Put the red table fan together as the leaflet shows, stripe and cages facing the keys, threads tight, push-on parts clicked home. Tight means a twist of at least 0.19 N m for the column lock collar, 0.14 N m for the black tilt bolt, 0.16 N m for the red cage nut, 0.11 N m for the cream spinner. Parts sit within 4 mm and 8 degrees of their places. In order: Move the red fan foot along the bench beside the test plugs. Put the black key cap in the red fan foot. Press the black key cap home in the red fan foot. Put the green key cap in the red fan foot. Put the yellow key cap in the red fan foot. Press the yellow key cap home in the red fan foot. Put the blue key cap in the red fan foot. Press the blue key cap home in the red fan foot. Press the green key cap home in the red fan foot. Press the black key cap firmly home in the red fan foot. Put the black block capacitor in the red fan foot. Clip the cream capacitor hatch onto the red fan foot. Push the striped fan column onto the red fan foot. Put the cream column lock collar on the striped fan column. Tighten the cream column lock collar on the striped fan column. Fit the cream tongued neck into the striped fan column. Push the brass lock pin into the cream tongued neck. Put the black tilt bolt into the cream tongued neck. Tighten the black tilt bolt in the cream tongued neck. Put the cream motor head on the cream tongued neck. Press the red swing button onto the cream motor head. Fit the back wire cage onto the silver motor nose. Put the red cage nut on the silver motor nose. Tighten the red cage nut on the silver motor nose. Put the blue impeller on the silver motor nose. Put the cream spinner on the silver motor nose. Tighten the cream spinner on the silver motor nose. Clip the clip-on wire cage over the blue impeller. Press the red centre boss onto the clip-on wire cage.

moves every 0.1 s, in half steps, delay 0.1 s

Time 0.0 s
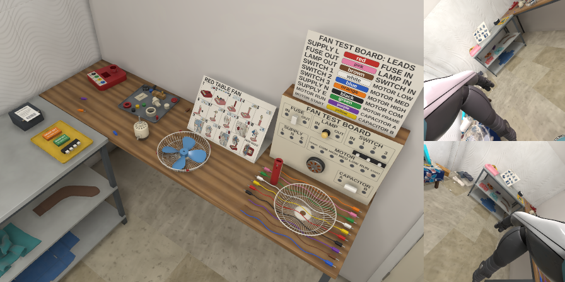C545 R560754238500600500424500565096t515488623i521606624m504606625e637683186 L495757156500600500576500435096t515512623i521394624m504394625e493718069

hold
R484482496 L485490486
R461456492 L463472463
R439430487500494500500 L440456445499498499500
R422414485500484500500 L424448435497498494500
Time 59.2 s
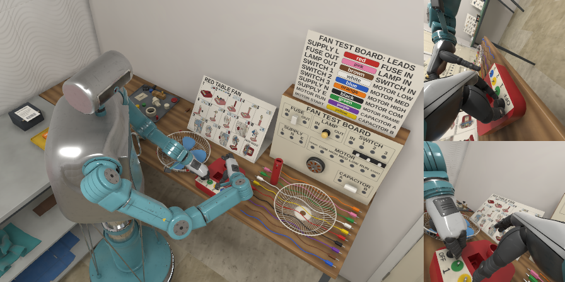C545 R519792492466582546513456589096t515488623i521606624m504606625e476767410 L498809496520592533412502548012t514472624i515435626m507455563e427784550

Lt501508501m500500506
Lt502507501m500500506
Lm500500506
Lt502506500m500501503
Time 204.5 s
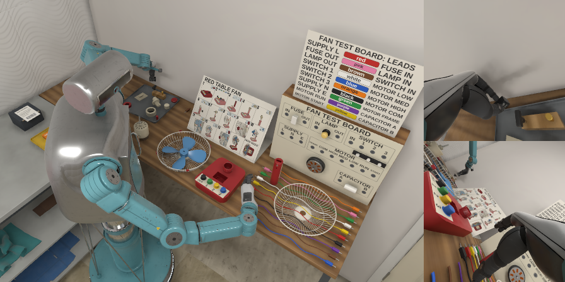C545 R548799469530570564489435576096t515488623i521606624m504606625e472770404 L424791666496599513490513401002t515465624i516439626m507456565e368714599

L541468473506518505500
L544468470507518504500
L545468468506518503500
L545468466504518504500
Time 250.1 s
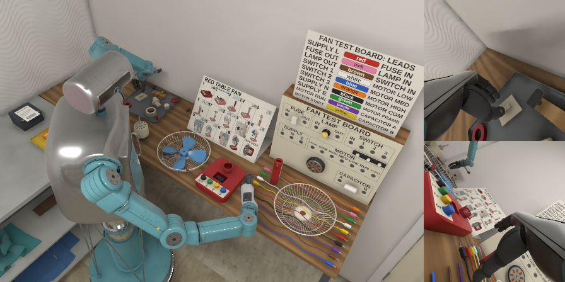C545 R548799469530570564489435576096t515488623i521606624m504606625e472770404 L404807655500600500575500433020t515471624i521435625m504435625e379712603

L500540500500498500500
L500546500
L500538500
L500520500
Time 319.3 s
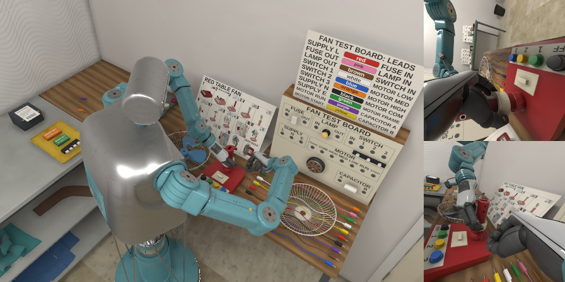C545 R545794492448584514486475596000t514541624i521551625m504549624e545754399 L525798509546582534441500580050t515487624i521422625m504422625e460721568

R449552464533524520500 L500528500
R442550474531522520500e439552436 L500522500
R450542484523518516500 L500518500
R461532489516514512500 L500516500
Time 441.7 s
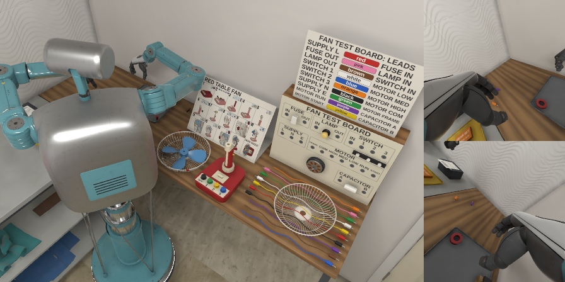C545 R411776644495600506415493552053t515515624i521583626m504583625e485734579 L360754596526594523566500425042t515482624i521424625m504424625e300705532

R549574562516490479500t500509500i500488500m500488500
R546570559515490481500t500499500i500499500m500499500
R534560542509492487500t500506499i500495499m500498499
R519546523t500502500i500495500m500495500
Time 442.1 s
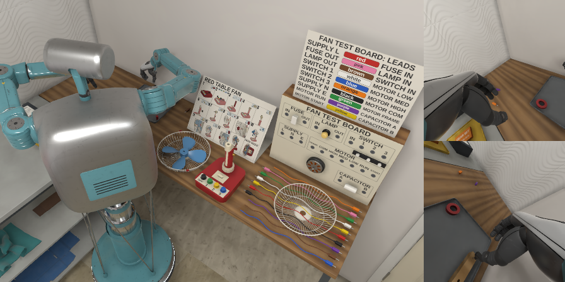C545 R421791656507599515411500545040t515521624i521575625m504575625e479738581 L360754596526594523566500425042t515482624i521424625m504424625e300705532

R509528511t500503500i500495500m500495500
R505514507t500499500i501500500m500499500
Rt501507499i500496499m500499500
Rt500501500i500499500
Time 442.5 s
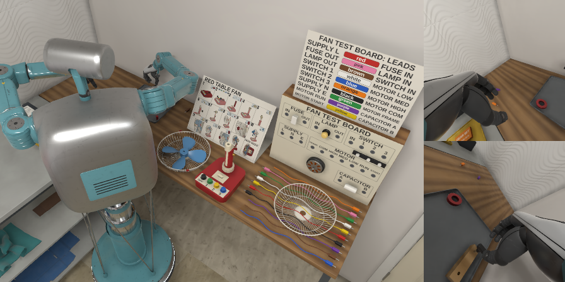C545 R423795658507599515411500545031t515524624i521570625m504571625e477740581 L360754596526594523566500425042t515482624i521424625m504424625e300705532

R500500500t500503500i500497500
Rt499498500i500501500
Rt500498500i500501500
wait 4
R501500499
hold
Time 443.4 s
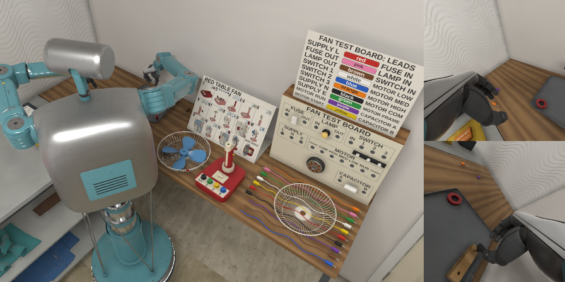C545 R423795658508598516411500545030t515524624i521569625m504570625e477740581 L360754596526594523566500425042t515482624i521424625m504424625e300705532

hold
hold
R503522503
R506542505e487510502
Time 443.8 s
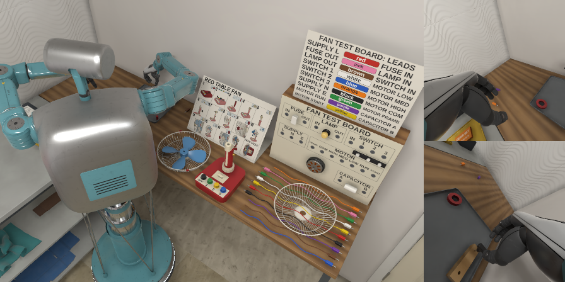C545 R423797658508598516411500545030t515524624i521569625m504570625e477741581 L360754596526594523566500425042t515482624i521424625m504424625e300705532

R503546506
R503536506
R502522504
hold
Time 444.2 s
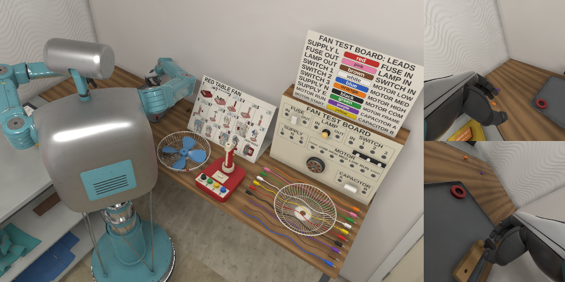C545 R424805659507599515411500545030t515524624i521569625m504570625e474743581 L360754596526594523566500425042t515482624i521424625m504424625e300705532

R500502500
Rt500502500i500498500m500498500
Rt500504500i500496500m500495500
Ri500496500
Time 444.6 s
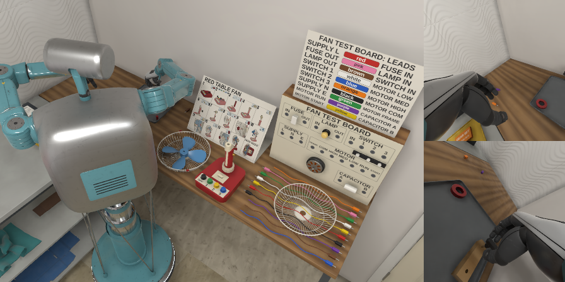C545 R424805659508598516411500545027t515526624i521567625m504568625e474743581 L360754596526594523566500425042t515482624i521424625m504424625e300705532

Rt500503500i500496500m500495500
Rt500503500i500496500m500495500
Rt500503500i500496500m500495500
Rt500503500i500496500m500495500
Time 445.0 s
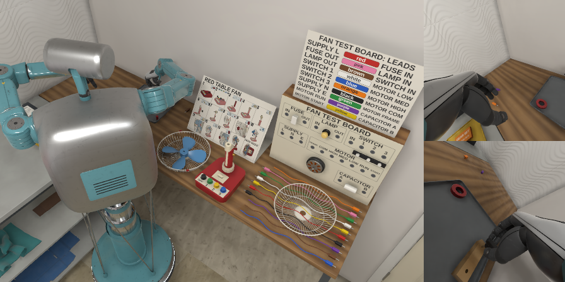C545 R424805659508598516411500545017t516530624i521562625m504561625e474743581 L360754596526594523566500425042t515482624i521424625m504424625e300705532

Rt500503500i500496500m500495500
Rt500503500i500495500m500495500
Rt499503500i500495500m500495500
Rt499499500i500497500m500497500
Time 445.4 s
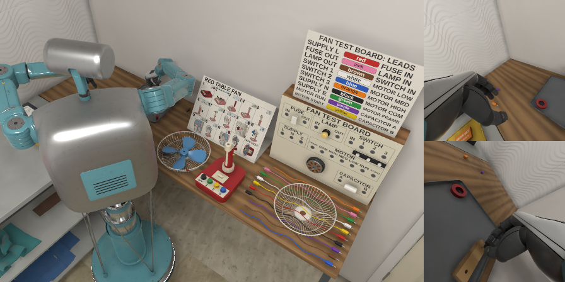C545 R424805659508598516411500545010t515532624i521557626m504556626e474743581 L360754596526594523566500425042t515482624i521424625m504424625e300705532

Rt500506498i500497498m500499498
Rt501514496i500493497m500497498
Rt502519494i499491496m500495497
hold
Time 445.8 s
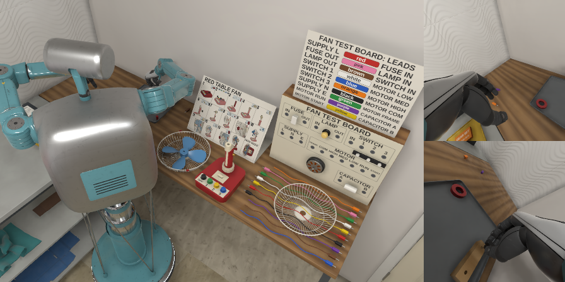C545 R424805659508598516411500545007t515534624i521556625m504556625e474743581 L360754596526594523566500425042t515482624i521424625m504424625e300705532

Ri499489496m501493497
hold
hold
R499486501
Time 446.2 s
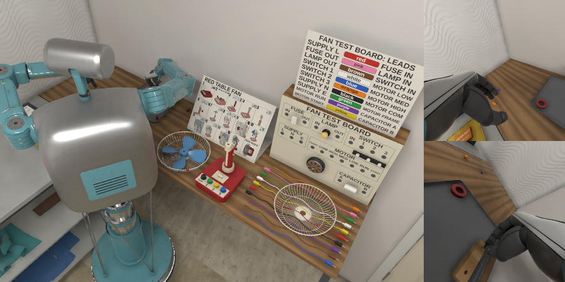C545 R424805659508598516411500545007t515534624i521556625m505555625e474743581 L360754596526594523566500425042t515482624i521424625m504424625e300705532

R497470503
R499456501
R499446499
R494438495
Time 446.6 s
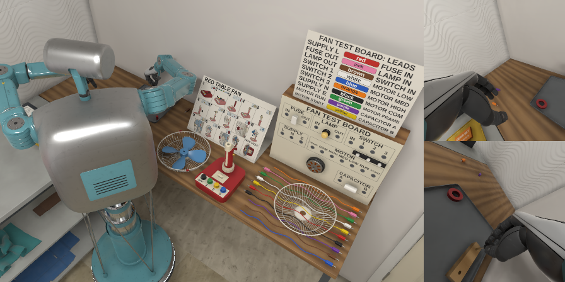C545 R423797659508598516411500545007t515534624i521556625m505555625e476740581 L360754596526594523566500425042t515482624i521424625m504424625e300705532

R489432485
R476430461
R462432438
R453434421
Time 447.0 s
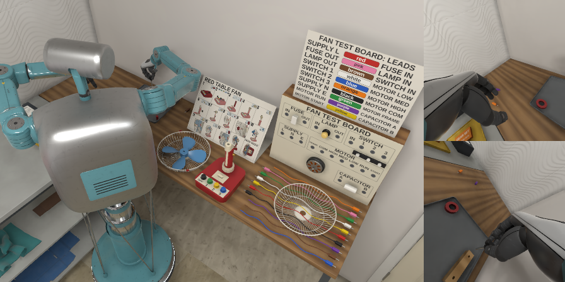C545 R418782651508598516411500545007t515534624i521556625m505555625e483734580 L360754596526594523566500425042t515482624i521424625m504424625e300705532

R451434417e529470492
R453432418
R457432423
R465446438
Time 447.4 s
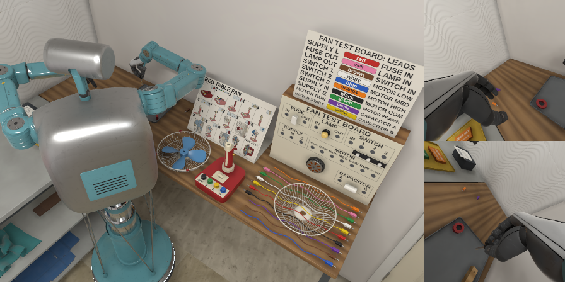C545 R408767634508598516411499545007t515534624i521556625m505555625e487729579 L360754596526594523566500425042t515482624i521424625m504424625e300705532

R475462456
R485478475
R492490488
R497496494
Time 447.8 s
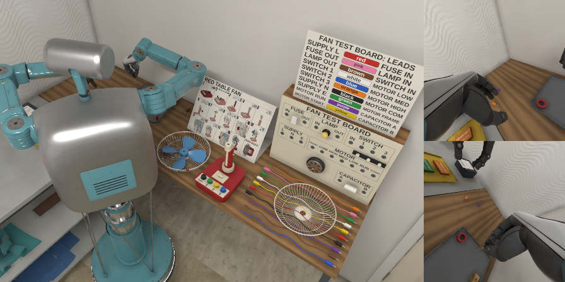C545 R405762627508598516411500545007t515534624i521556625m505555625e487727579 L360754596526594523566500425042t515482624i521424625m504424625e300705532

hold
hold
hold
B498499497
B494495490
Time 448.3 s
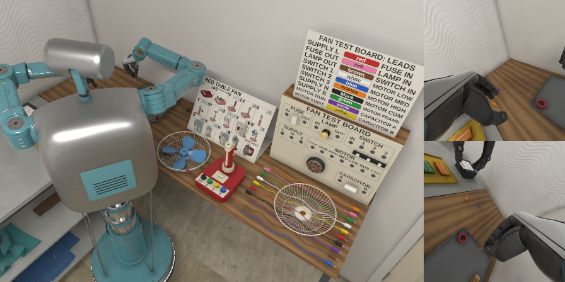C545 R405761627508598516411500546007t515534624i521556625m505555625e487727579 L361754596526594522566500425042t515482624i521424625m504424625e300705532

B487490480
B480484470
Rt503517494 B474480460
B469476451
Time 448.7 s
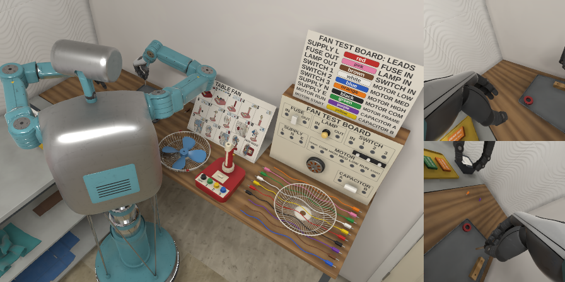C545 R427761621509598515415500553007t516534624i521556625m505555625e505727566 L380754594528594520559500419042t515482624i521424625m504424625e314705536

B463473443
B458470436
B455468431
B453466427
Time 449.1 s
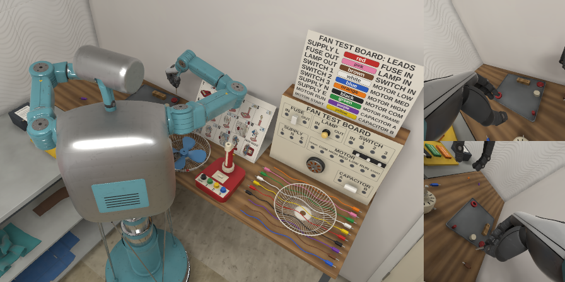C545 R473761600512598513427500569007t516534624i521556625m505555625e539727531 L422754583531594514542500409042t515482624i521424625m504424625e346705539

B451465424
B450464423
B450464424
B451465426
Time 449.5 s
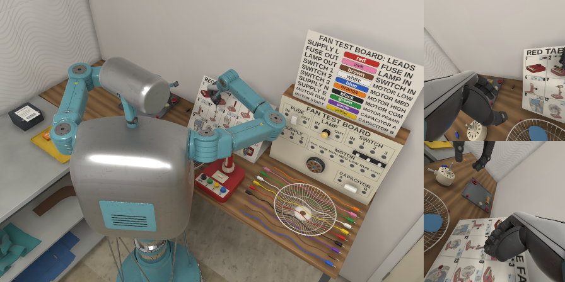C545 R523762564514599510446499584007t516534624i521556625m505555625e570727481 L469754559533594506519500402042t515482624i521424625m504424625e385705534

B453467428
B456469433
R497500500499500499500 B460472439
B465475446
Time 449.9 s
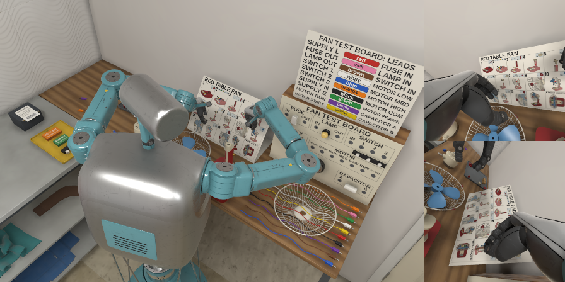C545 R558762522516598506465500594007t516534624i521556625m505555625e587727431 L505754529534594499498500400042t515482624i521424625m504424625e417705522

B471478454
B477482464
B484487473
B490492483
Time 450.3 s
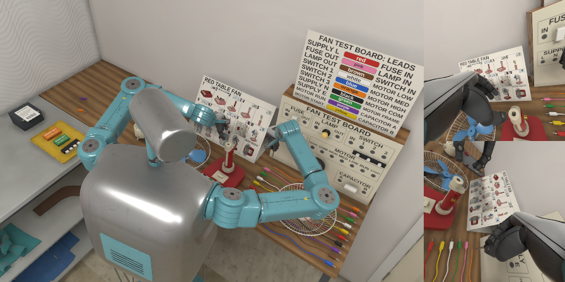C545 R574761495517598504476500597007t516534624i521556625m505555625e591727403 L522754509534594496486500401042t515482624i521424625m504424625e434705513

hold
R499500504
hold
hold
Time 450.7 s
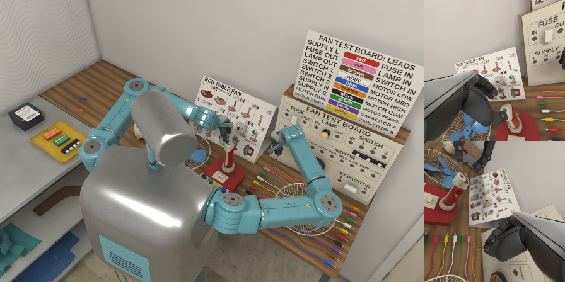C545 R575762494517598504477500597007t516534624i521556625m505555625e592727400 L523754508534594495485500401042t515482624i521424625m504424625e435705512

hold
R480512501505508507500 L499524499
R459526503508516515500 L497548503
R448536504514524526500 L501550501500498500500
